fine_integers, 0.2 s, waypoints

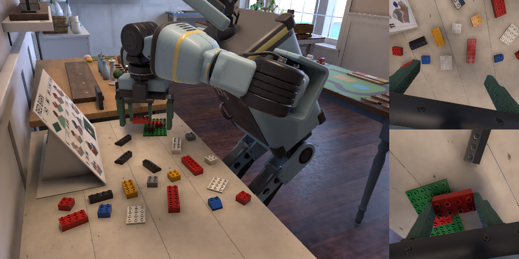R 401 -190 68, 1 0 -100, 92 -40 0, 62. L 494 218 239, 0 0 -100, -85 52 0, 110. Base. Camera 682 893 561, -39 -81 -44, -91 42 3
40150,-18955,6790,-26301,-17176,-131,6242,49427,21773,23904,15361,-27386,64,11000,0,0,0

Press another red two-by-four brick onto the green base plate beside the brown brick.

35767,-14965,5456,-25799,-17849,-52,5243,49436,21786,23868,15359,-27383,63,11000,-2,-4,0
